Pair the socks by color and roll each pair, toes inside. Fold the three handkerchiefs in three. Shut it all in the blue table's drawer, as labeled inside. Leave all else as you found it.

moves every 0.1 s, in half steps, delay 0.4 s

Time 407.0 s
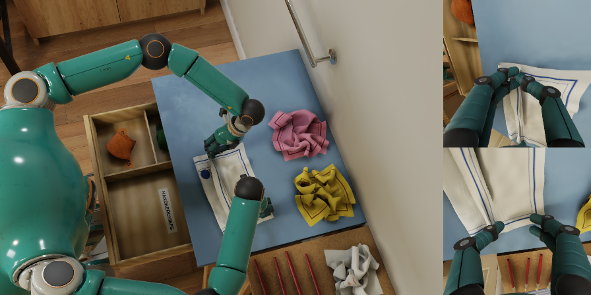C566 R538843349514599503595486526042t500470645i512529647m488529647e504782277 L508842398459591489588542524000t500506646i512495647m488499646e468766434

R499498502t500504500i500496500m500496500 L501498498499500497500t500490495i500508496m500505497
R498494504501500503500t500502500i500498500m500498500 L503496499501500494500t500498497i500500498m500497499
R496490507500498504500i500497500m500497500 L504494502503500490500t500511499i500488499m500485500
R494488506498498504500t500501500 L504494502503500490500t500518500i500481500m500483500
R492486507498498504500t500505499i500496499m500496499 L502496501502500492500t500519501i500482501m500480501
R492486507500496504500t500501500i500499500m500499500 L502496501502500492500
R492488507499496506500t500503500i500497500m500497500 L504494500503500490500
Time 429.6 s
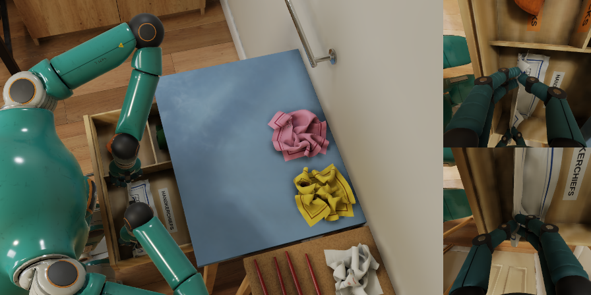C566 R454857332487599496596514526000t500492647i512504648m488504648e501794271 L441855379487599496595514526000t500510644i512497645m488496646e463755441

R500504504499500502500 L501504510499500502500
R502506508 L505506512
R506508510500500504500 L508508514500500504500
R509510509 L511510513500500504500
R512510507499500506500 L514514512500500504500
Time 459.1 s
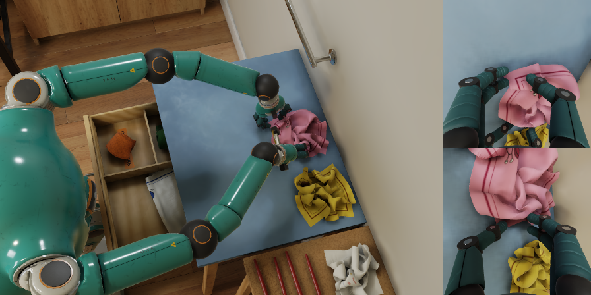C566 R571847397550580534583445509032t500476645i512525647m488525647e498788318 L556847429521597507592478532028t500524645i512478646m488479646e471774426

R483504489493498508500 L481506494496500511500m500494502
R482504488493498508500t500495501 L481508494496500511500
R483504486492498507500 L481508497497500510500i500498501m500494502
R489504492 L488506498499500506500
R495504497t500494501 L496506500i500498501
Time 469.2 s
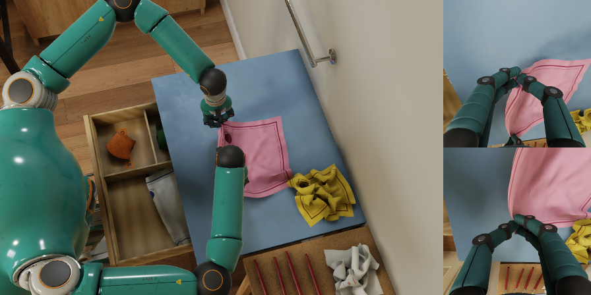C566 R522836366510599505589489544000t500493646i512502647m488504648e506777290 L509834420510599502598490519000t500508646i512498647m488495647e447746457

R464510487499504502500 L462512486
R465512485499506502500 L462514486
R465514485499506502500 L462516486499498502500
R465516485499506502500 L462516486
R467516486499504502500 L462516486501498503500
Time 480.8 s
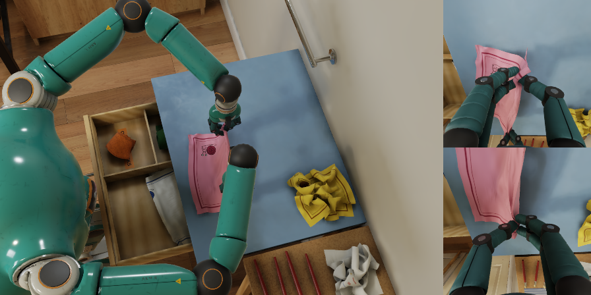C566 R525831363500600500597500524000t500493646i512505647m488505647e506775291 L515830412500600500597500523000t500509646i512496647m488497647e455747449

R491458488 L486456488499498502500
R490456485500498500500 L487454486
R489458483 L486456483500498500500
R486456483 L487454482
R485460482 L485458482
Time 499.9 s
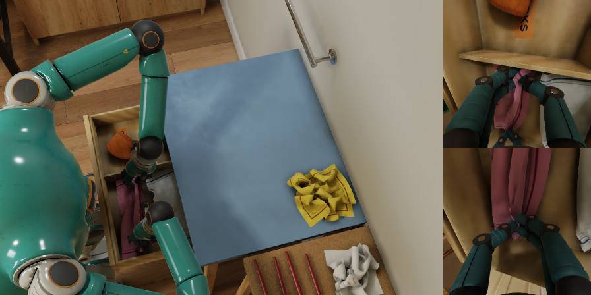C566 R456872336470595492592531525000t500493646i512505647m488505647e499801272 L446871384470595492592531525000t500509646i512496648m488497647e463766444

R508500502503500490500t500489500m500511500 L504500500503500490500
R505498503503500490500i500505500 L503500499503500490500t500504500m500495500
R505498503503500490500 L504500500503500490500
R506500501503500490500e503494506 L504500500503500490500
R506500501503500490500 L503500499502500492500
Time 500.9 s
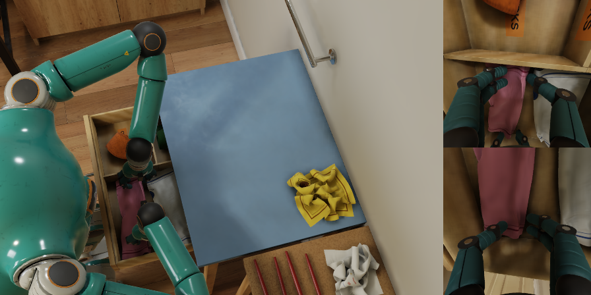C566 R460872337488599497596512526032t500475645i512524646m488524646e500799273 L449871385488599497596513526031t500525645i512476646m488476647e464765442

R503446499501500494500 L504446500501500494500e491450504
R509436500500500496500 L511438501501500494500e487438502
R517434502500500496500 L517436502502500496500
R523436504500500496500 L520438504502500496500
R528442504500500496500 L527442505502500496500
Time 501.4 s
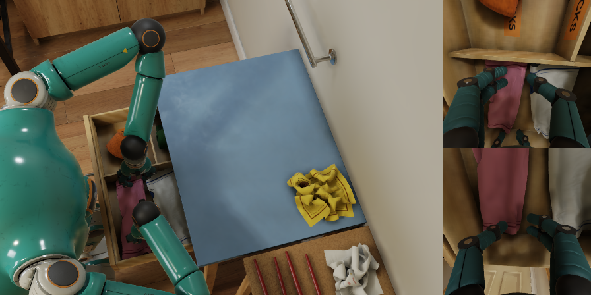C566 R462865337495600499596505526032t500475645i512524646m488524646e501795274 L449864385494600498596506526031t500525645i512476646m488476647e462758443

R534448505501500494500 L533448507503500495500
R541454504502500492500 L540452506502500492500e478456506
R545462504502500492500 L542460507502500492500e481460501
R542470502503500495500 L539468508503500495500
R535480503502500496500 L532478508502500496500
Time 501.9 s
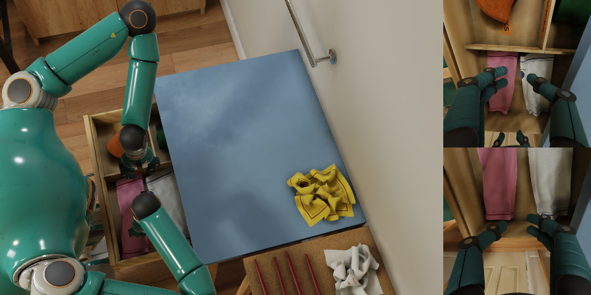C566 R466850338499600499596501526032t500475645i512524646m488524646e503785274 L454849386498600500596502526031t500525645i512476646m488476647e458746445

R524488502 L524486506
R512494502499500497500 L512494502
hold
R500500500
hold
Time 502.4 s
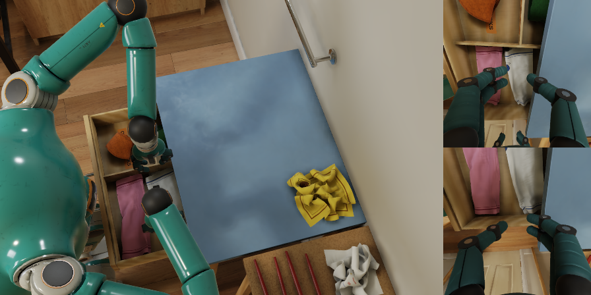C566 R478840339504600501596495526032t500475645i512524646m488524646e504776269 L465839388504600502596495526031t500525645i512476646m488476647e453737446

R503500499 L502500501501500498500
R513498501501500498500t500503499i500497499m500497499 L513498501500502496500t500496499i500502499m500503499
R529494502502500496500t500499500i500500501m500501500e498486492 L528494499500504496500t500499500i500501500m500501500
R550488505504500493500t500503500i500498500m500498500 L548488499501508494500t500497500i500501500m500502500
R566484504505500491500t500505499i500496499m500496499 L566484500501512489500t500501501i500500501m500499501
R577484506506500489500t500500501i500500499m500500501 L577484501502514488500
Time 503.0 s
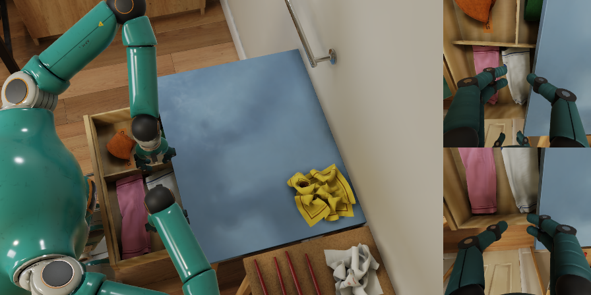C566 R480839339506600501596494526031t500475645i512524646m488524646e504776269 L466838388505600502596494526031t500525645i512476646m488476646e453737446

R581486506504500489500t500498501i500501501m500501501 L580486500502514488500m500499500e507494488
R583488507504500489500i500502501 L581488499501514487500t500501500
R583488507504500489500 L581488499501514485500
R583490507504500489500 L581490501503514486500
R583492507504500489500e499490497 L581494499503514486500
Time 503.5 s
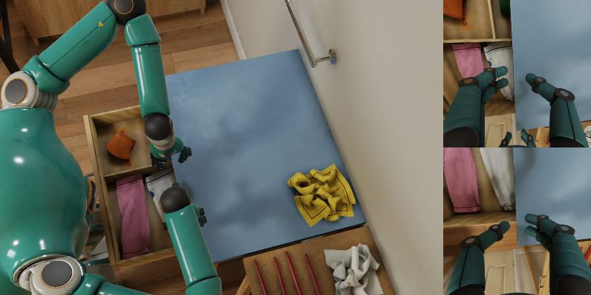C566 R494836340512599504596487526025t500479645i512521646m488521646e502772265 L480835388513599502598487518029t500523646i512477647m488477647e453736445

R583496507505500487500 L581498499501512487500
R580498507505500487500 L581498499501512487500e517512482
R580500507506500489500 L581500499503512486500
R583500507505500491500 L582502497505512487500
R582502508503500490500 L582504497503512486500
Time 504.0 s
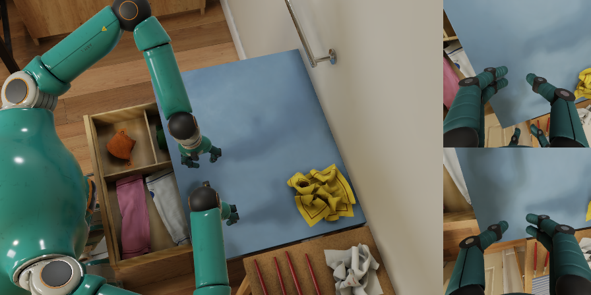C566 R519833341523597508594476525029t500476646i512523647m488523647e502770263 L505832387526597501596474503030t500524646i512477647m488477647e457739441

R581504510504500489500 L581504499502512488500
R582504508504500489500e504504518 L579504498502512488500
R582506508504500489500e505504521 L580504496503512486500
R584506509504500489500e505508523 L582508497503512486500
R582512508503500490500e505514528 L579512498504512489500
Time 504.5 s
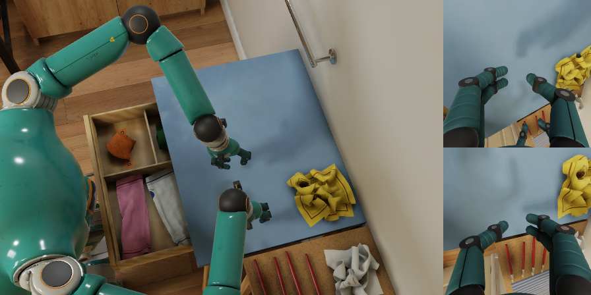C566 R542833343532594511591466524029t500476646i512523647m488523647e503772266 L528833386537593500592463491030t500524646i512477647m488477647e463745435

R584508509504500489500e504514530 L582510497503512486500
R581510510504500489500e504516534 L580512496503512486500
R573514508503500490500e504516534 L570516497502510488500
R561510509505500491500e503514531 L561512497503508490500
R545508506504500493500e503510527 L545508497502506492500
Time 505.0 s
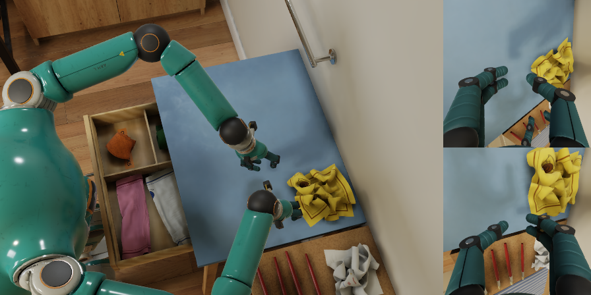C566 R562835345540591513588458523029t500476646i512523647m488523647e504774271 L548834385546589498587454481030t500524646i512477647m488477647e468752429

R530506503 L530504498501504494500
R515504501499500497500 L514504499
hold
hold
hold
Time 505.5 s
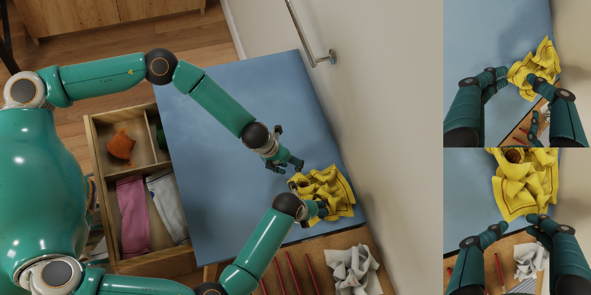C566 R581838347546587516584451522029t500476646i512523647m488523647e505778282 L567837384555583495579446472030t500524646i512477647m488477647e473764419

hold
hold
R503504499 L504504502
R504506500 L507508504
R506512501 L509514505
R507514499 L511516506
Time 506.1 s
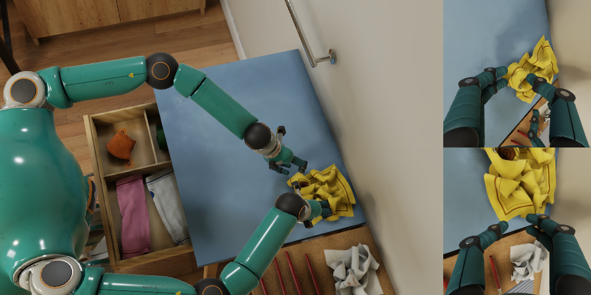C566 R582838347547587516584450522029t500476646i512523647m488523647e505778282 L568837383556583495579445471030t500524646i512477647m488477647e473765419

R508516498 L512518502
R510516499 L512516500
R510520499 L512516495
R507520499 L510516490
R505516498 L509512487
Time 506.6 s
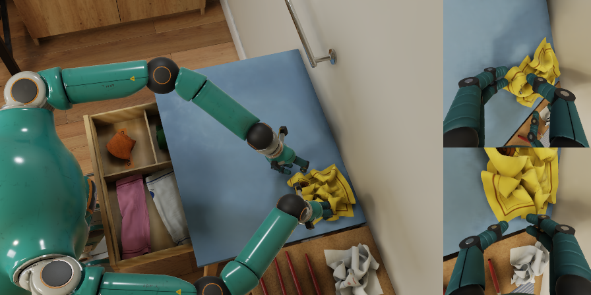C566 R584841346547587516584450522029t500476646i512523647m488523647e505780284 L571841384556583495579445471030t500524646i512477647m488477647e473769417

R504514500 L507510488
R504510500 L505508491
R502508501 L503506495
L502504496
Rt500499500 L501502498
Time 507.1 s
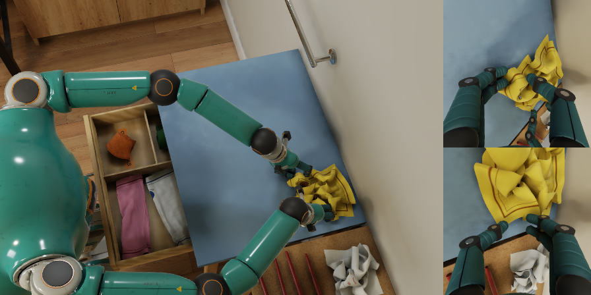C566 R586846346547587516584450522029t500476646i512523647m488523647e505782286 L573844382556583495579445471030t500524646i512477647m488477647e474774412

Rt500498500
hold
hold
Rt500497501 L500502500m500498501
L500504500
R496502498 L497504501
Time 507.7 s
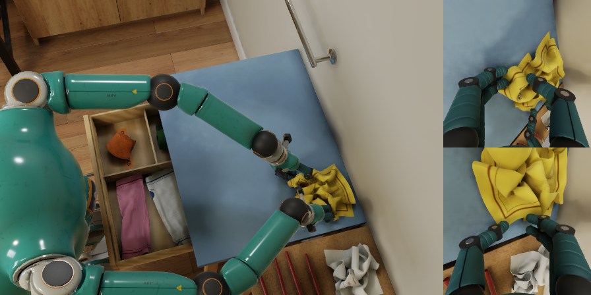C566 R586847346547587516584450522028t500477645i512523647m488523647e505783286 L574845381556583495579445471029t500524646i512477647m488478646e474776410

R490502497t500496501 L491504504501500503500
R482504495501500503500 L483502507m500496501
R476504494 L477500508501500503500
R472504494499500502500 L473502512501498503500m500495502
R470504493498500504500t500496501 L470502513502498505500
R468504492 L470502513502498505500m500495502
R467504493498500504500t500495502 L468502512502498505500m500495501
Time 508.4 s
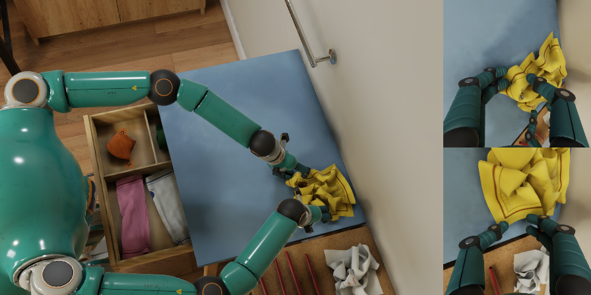C566 R583847345546587516584451522029t500477645i512523647m488523647e505783283 L570845382554584495579447471029t500524646i512477647m488479646e474773414

R467504493498498504500 L468502512502498505500m500494501
R466506495498498504500e499492481 L467502514502496505500
R466506495498498504500 L467502514501494507500m500494501
R467506498498498504500t500494501 L466502516501494507500
R469506499498498504500 L469502515502494505500
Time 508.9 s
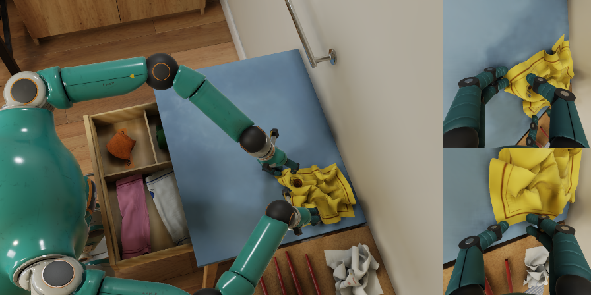C566 R574847344545588515585453523029t500477645i512523647m488523647e504782276 L562845386551586497582450472029t500524646i512477647m488478647e472766421

R472506501496496503500t500493501 L474502513500494504500
R479506500 L481502510500496504500m500495501e495486509
R485506499 L487502507501498503500e498490504
L494502503e499494502
hold
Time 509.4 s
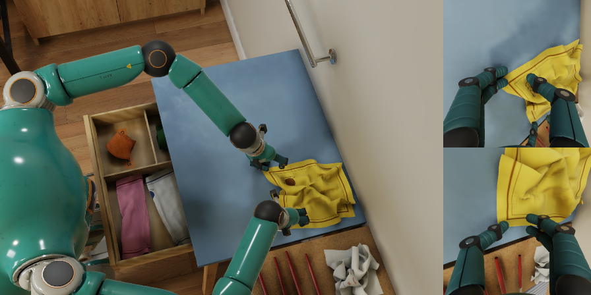C566 R567847343542589515586455525029t500477645i512523647m488523647e504781272 L553845390547588500586455476030t500524646i512477647m488477647e471762426

Rt500493502
Lm500496501
R498506499 L500502500
R491506500499498502500 L493502505499500502500
R483506498498498504500 L484502512501498503500
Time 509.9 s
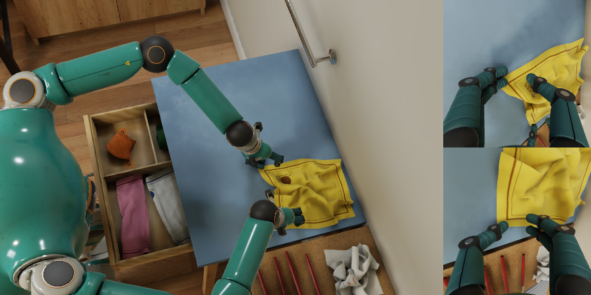C566 R564847343542590514586456526029t500476645i512523647m488523647e504781271 L551845391545589501587456477030t500524646i512477647m488476647e470759428

R472508496498498504500 L472502519502498505500
R463508496497496505500 L460502524501498507500
R456508497496496507500 L453502527501498507500
R455508496496498507500 L453502527501498507500m500497501
R454508497497498505500e497492489 L454502522501496507500
R454508497497498505500 L452502517501496507500
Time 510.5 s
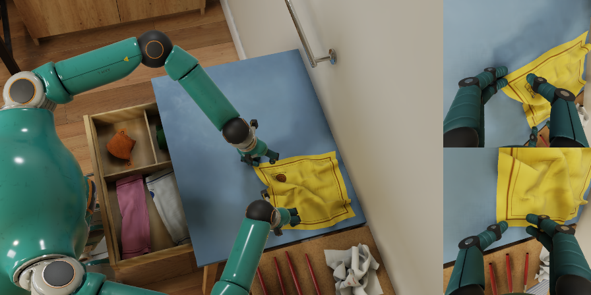C566 R559847343540591514586458529030t500476645i512523647m488523647e503780269 L545846395542591502589459479030t500524646i512477647m488476647e468757432

R453508499496500507500 L454502513502494508500
R451508498496500507500 L454504513502494508500m500498500
R452508501498500508500 L454502509501494507500
R452508501498500508500 L453502506502494505500e489480512
R452508501499500506500 L454502505502494505500m500498501e492482507
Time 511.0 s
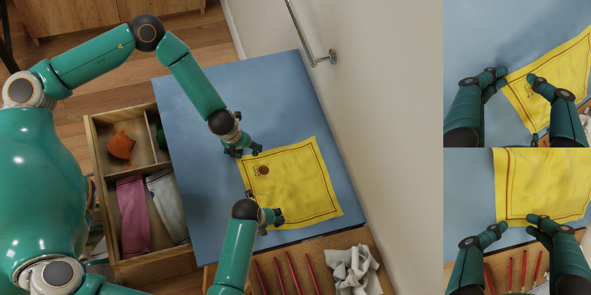C566 R548847342536593512587462531030t500476645i512523647m488523647e503778266 L532846400537593504592465481030t500524646i512477647m488476647e464753438

R451508498497500505500 L455502503502494505500
R452508496497500505500 L456502501500494504500m500499501
R452508496 L455502498500496504500
R451508494498500504500 L456502497500496504500
R452508492498500504500 L457502495498496504500
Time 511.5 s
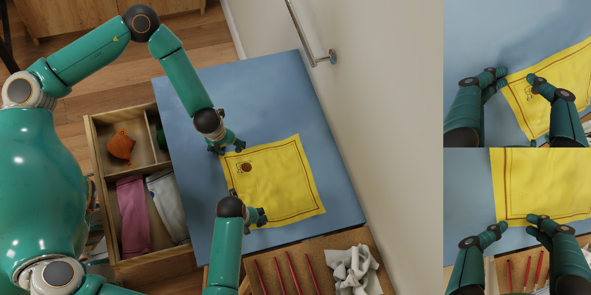C566 R535847343530595511589468531030t500476646i512523647m488523647e502778265 L519846402531595507594470486031t500524646i512477647m488476647e460748442

R454508493500500504500 L457500495498498504500e489486508
R454508493e499498493 L457500495m500498500
R453508490498500504500 L459500491
R456506489 L459500491499500502500
R456508489 L459504491m500501500
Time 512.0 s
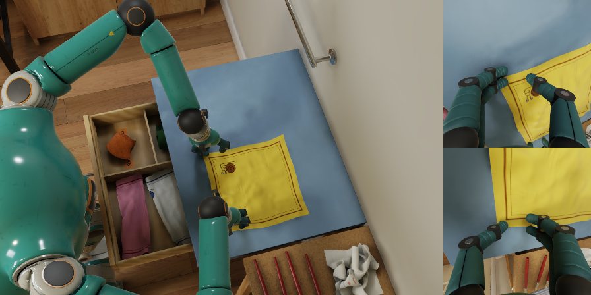C566 R522847341527596509590471532030t500476645i512523647m488523647e501779262 L506846402527596507596474491030t500524646i512477647m488477647e457745446

R454508488499500502500 L461502492
R458508489 L464500491501500503500
R466508491499500502500 L471500491
R474508493 L481500494
R482508495 L486500497
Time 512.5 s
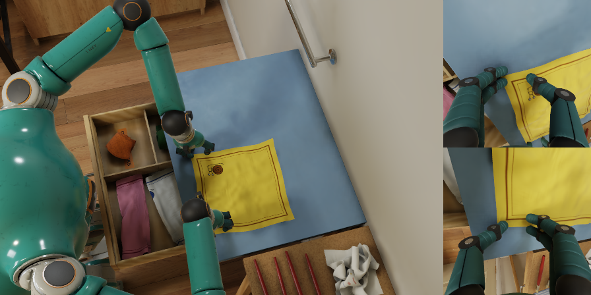C566 R510847339526596509591473532030t500476645i512523647m488523647e501778261 L495847400526596507596474491030t500524646i512477647m488477647e455744448

R490508497
hold
hold
R498498499499500502500t500490502i500504500m500504500 L501492498499498502500t500504500i500496500m500496500
R500488500498500504500t500486501i500507500m500507500 L503480499498498504500t500506500i500494500m500494500
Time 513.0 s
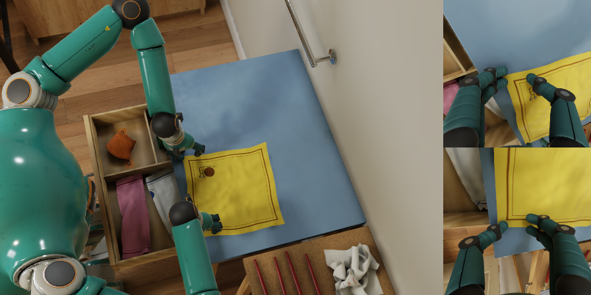C566 R504847338525596508591474532029t500476645i512523647m488523647e501779260 L489847398525597507597476491030t500524646i512477647m488477647e454744448

R504476500500502504500t500487500 L506468501497496505500e487474502
R510466503500504504500t500497499 L510466503497494505500e487476502
R517468507499504506500t500504499 L518472501496492507500e494484499
R523478508497504510500t500506500 L530482500495490509500e502492492
R536482513496504511500 L542486498494488511500
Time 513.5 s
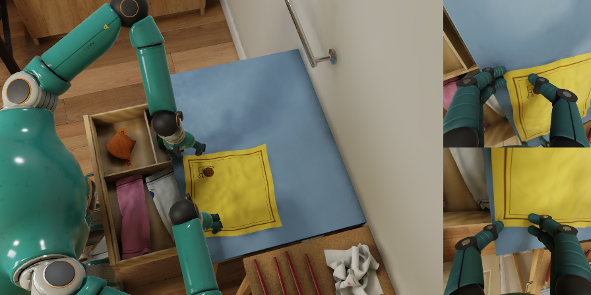C566 R504845338522597508592476531047t500464646i512528647m488528647e501777260 L490843398523597506597478493040t500529646i512472647m488472647e453741449

R544488515496504511500 L549490497494490511500
R549488518497506510500t500501500 L557490497495490509500
R552490517497506510500 L559494496495490509500
R552494517497504510500e508494532 L559496496495490509500
R549498515498504508500 L556500498497490510500
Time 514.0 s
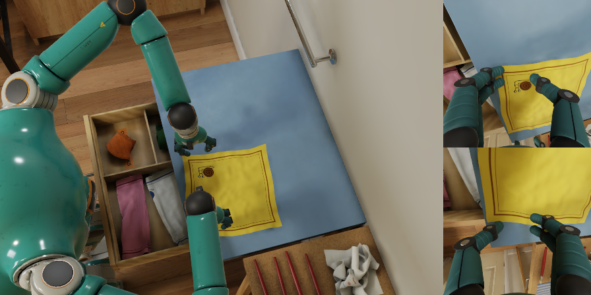C566 R512839340514599504595485528044t500469646i512530647m488530647e502774263 L499837398514599504599486503042t500530646i512471647m488471647e454739447

R548502517497504505500 L554504498498492508500
R549508515498502504500 L554508498499494506500
R549512515500502504500 L555510500498494504500
R546514516500504504500 L553514499498492504500
R542518514 L547520501500492504500
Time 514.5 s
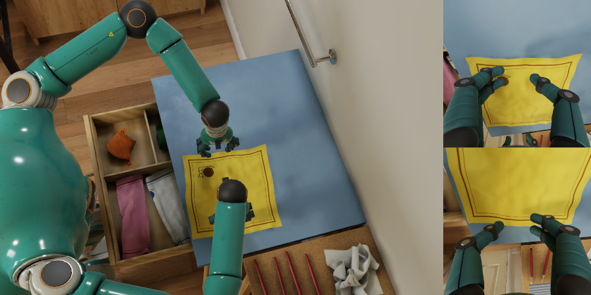C566 R524837344506600501597494524044t500469646i512530647m488530647e504773270 L513836397506600501599494511042t500530646i512471647m488471647e459744442

R534520512499502502500 L538522501500494504500
R523526508499502502500 L528524499500496504500
R513526505 L518526501
R508522502 L508524502499500502500
R504516500 L504518502
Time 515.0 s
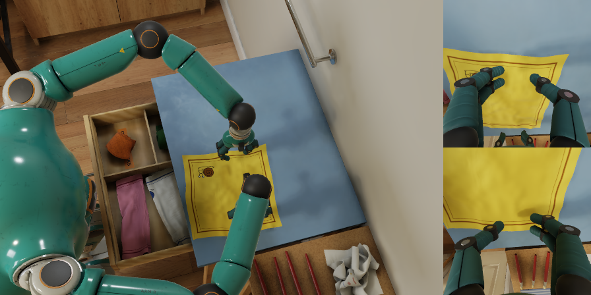C566 R537842348501600500598499522044t500469646i512530647m488530647e505777280 L527840397500600500598500518042t500530646i512471647m488471647e467755432

R501510498 L502510501
R500504500
hold
hold
R500506500 L500508500
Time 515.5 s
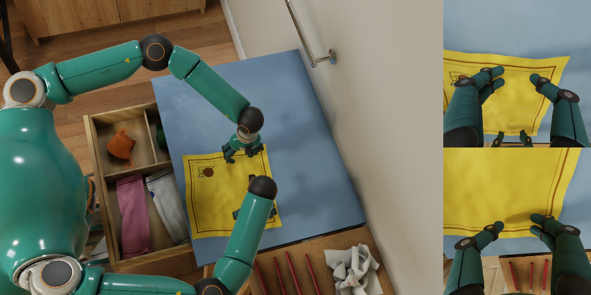C566 R539847348501600500598499521044t500469646i512530647m488530647e505779282 L530845397499600499598502519042t500530646i512471647m488471647e469760429

R500514500 L500514500
R500516500 L498514499
R500510500 L500510500
hold
Lt500501500
hold
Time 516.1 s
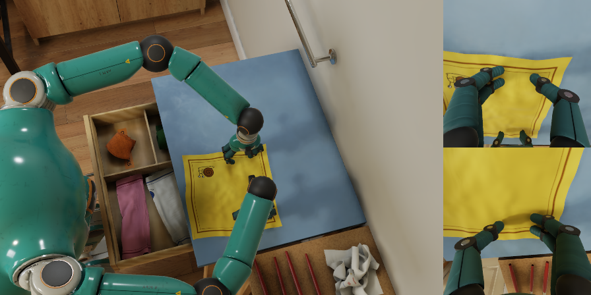C566 R539848348501600500598499521044t500469646i512530647m488530647e505780282 L530847397499600500598501519042t500530646i512471647m488471647e469761429

hold
Rt500506500i500495500m500494500 Lt500495500i500505500m500506500
hold
Ri500495500m500494500 Lt500495500i500505500
Rt500505500i500495500m500494500 Lt500495500i500505500m500506500
R501506498500500500500t500505500i500495500m500494500 Lt500495500i500505500m500506500
Rt500505500i500495500m500494500 Lt500495500i500505500m500506500
